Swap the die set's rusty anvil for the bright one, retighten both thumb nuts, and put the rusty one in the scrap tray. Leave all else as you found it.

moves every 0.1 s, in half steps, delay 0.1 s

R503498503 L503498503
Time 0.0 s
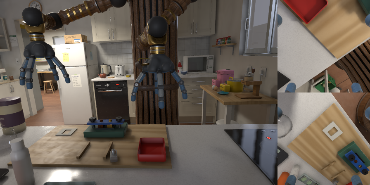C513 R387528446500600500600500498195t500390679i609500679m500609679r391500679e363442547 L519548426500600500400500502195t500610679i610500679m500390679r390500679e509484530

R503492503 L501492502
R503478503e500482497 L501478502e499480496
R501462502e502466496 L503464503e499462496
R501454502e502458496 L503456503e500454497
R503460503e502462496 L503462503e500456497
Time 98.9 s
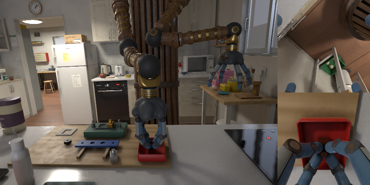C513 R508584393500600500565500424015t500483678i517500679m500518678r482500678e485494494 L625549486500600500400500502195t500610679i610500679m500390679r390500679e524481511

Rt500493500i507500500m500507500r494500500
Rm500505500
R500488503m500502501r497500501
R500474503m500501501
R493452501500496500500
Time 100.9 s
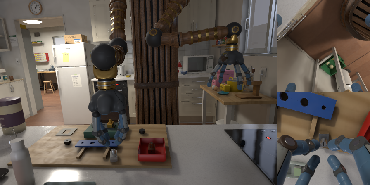C513 R473574386500600500583500444030t500476678i524500679m500525679r476500679e471493491 L625549486500600500400500502195t500610679i610500679m500390679r390500679e524481511

R500502503
R501516502
R501530502500502500500
R501536502
R501534502
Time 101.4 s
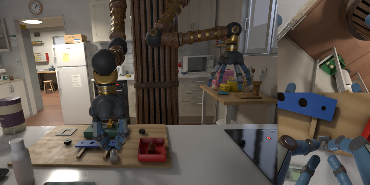C513 R473579386500600500582500443030t500476678i524500679m500525679r476500679e471492490 L625549486500600500400500502195t500610679i610500679m500390679r390500679e524481511

R501526502
R500516503
hold
hold
Rt500503500i496500500m500496500r504500500
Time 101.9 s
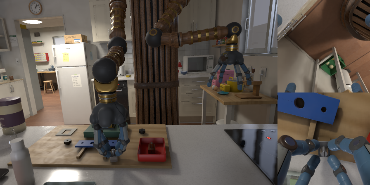C513 R473584386500600500582500443030t500476678i524500679m500525679r476500679e471491488 L625549486500600500400500502195t500610679i610500679m500390679r390500679e524481511

R503498503t500509500i491500500m500490500r510500500
Rt500501500i498500499m500497499r503500499
Rt500504498i493500496m500492496r508500496
Rt500503500i497500500m500496500r504500500
Rt500503501i498500502m500497501r503500501
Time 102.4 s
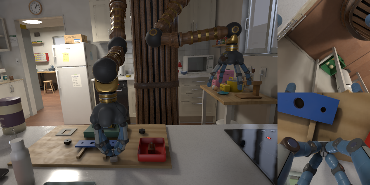C513 R473584386500600500582500443016t500481678i517500677m500517677r483500677e471491489 L625549486500600500400500502195t500610679i610500679m500390679r390500679e524481511

Rt500503501i504500502m500504501r497500501
Rt500501499i498500498m500497498r503500498
Rt500504497i492500495m500491495r509500495
Rt500507495i487500493m500486493r514500493
Rt500508495i487500493m500486493r514500493
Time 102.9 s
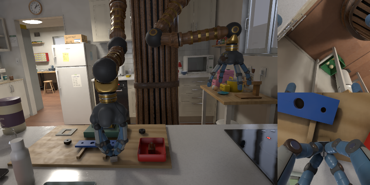C513 R473585386500600500582500443011t500484678i516500677m500515678r485500678e471491489 L625549486500600500400500502195t500610679i610500679m500390679r390500679e524481511

Rt500506497i491500496m500490495r510500495
Rt500505498i493500497m500492496r508500496
hold
Ri492500496
Rt500505497
hold
hold
R501496502
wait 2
R501480504
R501460504500502500500
R499432506500504500500
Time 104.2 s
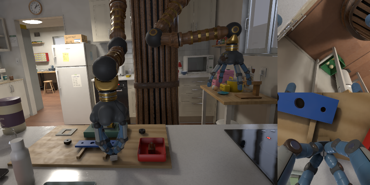C513 R473582386500600500582500443011t500484678i516500678m500515678r485500678e471492489 L625549486500600500400500502195t500610679i610500679m500390679r390500679e524481511

R497414512500508500500i491500495m499491495r509500495
R488422536500510500500t500506496i490500494m499490494r511500494
R476444560503510500500t500507496i488500493m499488494r512500493
R467472580503510500500m500488493r513500492
R463490591503510500500t500508496r513500493
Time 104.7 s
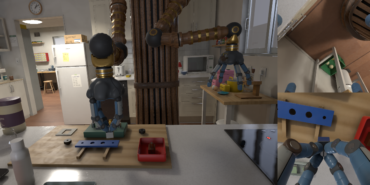C513 R469564395500600499577500437011t500484678i515500677m500515678r485499678e470498499 L625549486500600500400500502195t500610679i610500679m500390679r390500679e524481511

R461500598503510500500
R461500598502510499500
R462500597502510499500
R462500597503510500500
R461500595501510502500
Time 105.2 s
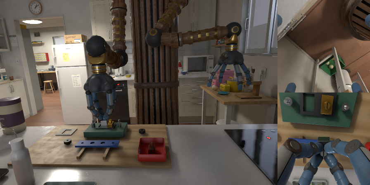C513 R459564421501600499571499430011t500484678i515499677m500514678r485499678e468508522 L625549486500600500400500502195t500610679i610500679m500390679r390500679e524481511

R463504594501510502500
R470526575503510500500
R480546552503508500500
R491544527
R498530510
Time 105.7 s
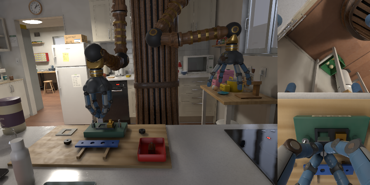C513 R451571440500600500565500424011t500484678i515499677m500514678r485499678e468511542 L625549486500600500400500502195t500610679i610500679m500390679r390500679e524481511

R500514503
R501502502
hold
hold
Ri488499493r513499492
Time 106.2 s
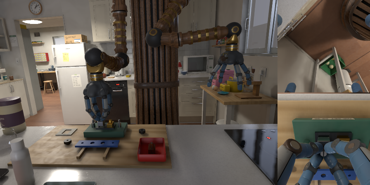C513 R450574440500600500565500424011t500484678i515499677m500514678r485499678e468511543 L625549486500600500400500502195t500610679i610500679m500390679r390500679e524481511

R501500502
R503502500
R503504500
R501504502
R500504503
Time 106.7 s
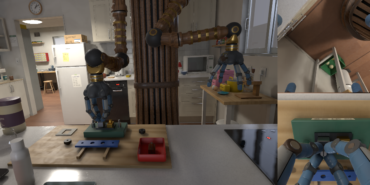C513 R451575440500600500565500424011t500484678i515499677m500514677r485499678e468511543 L625549486500600500400500502195t500610679i610500679m500390679r390500679e524481511

R503506503
R503506503
R501504502
hold
R501498502
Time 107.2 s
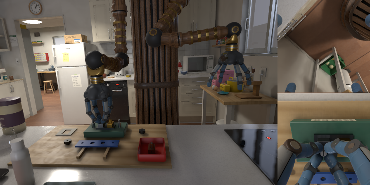C513 R451577440500600500565500424011t500484678i515499677m500514677r485499678e468511543 L625549486500600500400500502195t500610679i610500679m500390679r390500679e524481511

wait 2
R503498503t500504498i494499497m500494497r507500497
Rt500501500i499500500m500499500r501500500
Rt500499500i501500500m500501500r499500500
Rt500498500i502500500m500502500r499500500
Rt500498499i502500499m500502499r498500499
Rt500497499i503500499m500503499r497500499
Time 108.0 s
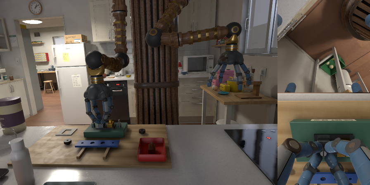C513 R451577440500600500565500424015t500482678i517499678m500516678r483499679e468511543 L625549486500600500400500502195t500610679i610500679m500390679r390500679e524481511

Rt500496500i505500500m500505500r494500499
Rt500496501i504501501m500506501r494501501
Ri503501502
Ri502501501m500503501
hold
Rt500499500
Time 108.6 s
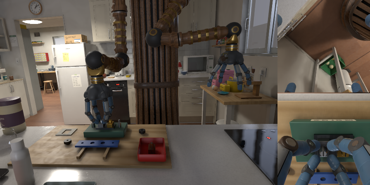C513 R451577440500600500565500424027t500477679i523500678m500523678r477500679e468511543 L625549486500600500400500502195t500610679i610500679m500390679r390500679e524481511

hold
R501496502
R501488502
R501474502
R500468484t500494500i507500500m500507500r493500500
R503472456t500488500i512500500m500512500r488500500
R507480433t500484500i517500500m500516500r483500500
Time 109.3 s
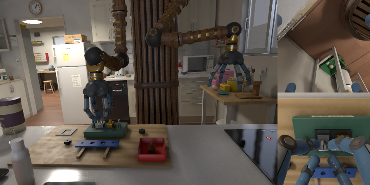C513 R451572438500600500565500424034t500473679i526500678m500526678r474500678e468511542 L625549486500600500400500502195t500610679i610500679m500390679r390500679e524481511

R508490424t500483501i518500501m500518501r482500501
R507496423t500487501i515500501m500515501r485500501
R507498423t500493500r491500500
R506506428i504500500m500504500
R507522435
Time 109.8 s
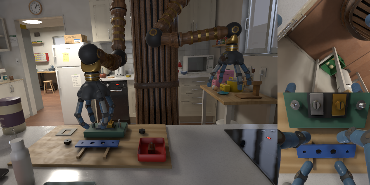C513 R452571416500600501565501424076t500452679i548500679m500548679r452500679e467507521 L625549486500600500400500502195t500610679i610500679m500390679r390500679e524481511

R507532454
R504534476
R501526494
hold
R501500504
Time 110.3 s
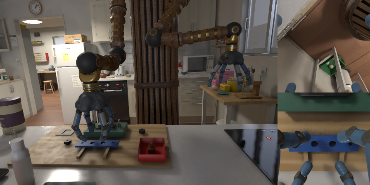C513 R453579407500600501565501424076t500452679i548500679m500548679r452500679e466503511 L625549486500600500400500502195t500610679i610500679m500390679r390500679e524481511

hold
hold
hold
R501514502
R500528500
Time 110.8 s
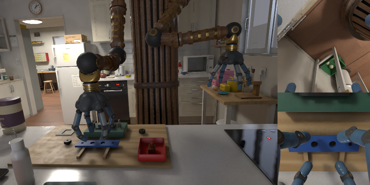C513 R453579407500600500565500424076t500452679i548500679m500548679r452500679e467504511 L625549486500600500400500502195t500610679i610500679m500390679r390500679e524481511

R500534500
R501534502t500503500i497500500m500497500r502500500
R503526503t500505500i495500500m500494500r505500500
R501516502t500505500i495500500
R501508502t500505500i495500500m500494500r505500500
